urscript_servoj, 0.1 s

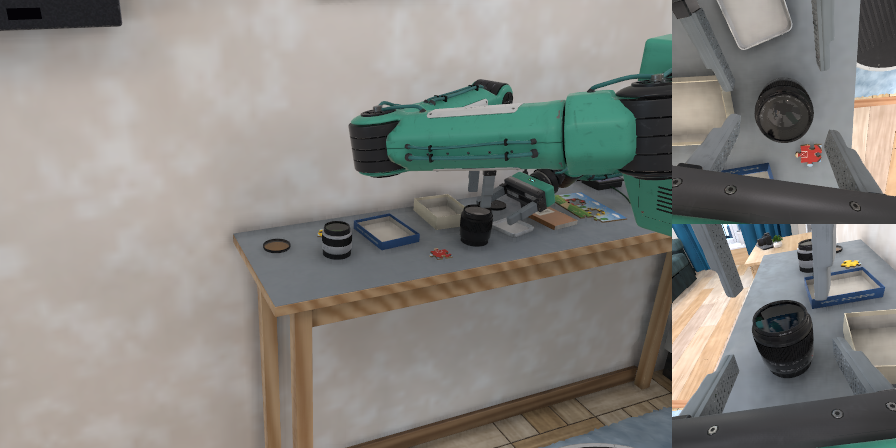R joints 35 51 -68 117 -87 18 -45, 474 -46 64, 26 91 -32, 96 -27 0, 92. L joints 78 21 -87 108 79 -92 -42, 490 8 114, 0 0 -100, -79 62 0, 82. Torso joints 626. Base. Camera -225 1115 619, 66 -63 -41, -69 -73 1
servoj([0.6099, 0.8910, -1.1809, 2.0502, -1.5220, 0.3199, -0.7856]) # right
rq_move(42) # right
servoj([1.3634, 0.3701, -1.5230, 1.8819, 1.3778, -1.6059, -0.7307]) # left
rq_move(65) # left
set_torso([0.626])
set_base([0.000, 0.000, 0.0000])

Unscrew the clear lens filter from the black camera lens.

servoj([0.6321, 0.8142, -1.2148, 2.0069, -1.6474, 0.3112, -0.6752]) # right
servoj([1.3462, 0.3737, -1.5348, 1.8782, 1.3568, -1.5911, -0.7356]) # left
set_base([0.000, 0.000, -0.0004])
